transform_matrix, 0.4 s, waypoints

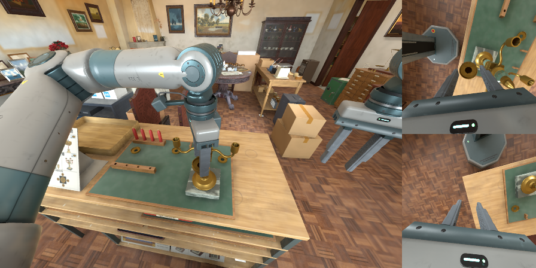R 417 -378 1148, 0 0 -100, 49 87 0, 46. L 412 14 1135, 3 0 -100, 96 27 3, 66. Base. Camera 142 2 1444, 80 3 -60, 4 -100 0
right matrix: -0.874 0.486 -0.002 0.417 0.486 0.874 -0.001 -0.378 0.001 -0.002 -1.000 1.148; gripper: 0.046
left matrix: -0.272 0.962 0.033 0.412 0.962 0.273 -0.001 0.014 -0.010 0.031 -0.999 1.135; gripper: 0.066
base: 0.000 0.000 0.000

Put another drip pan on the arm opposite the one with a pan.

left matrix: -0.480 0.877 0.028 0.503 0.877 0.480 0.000 0.062 -0.013 0.025 -1.000 1.155
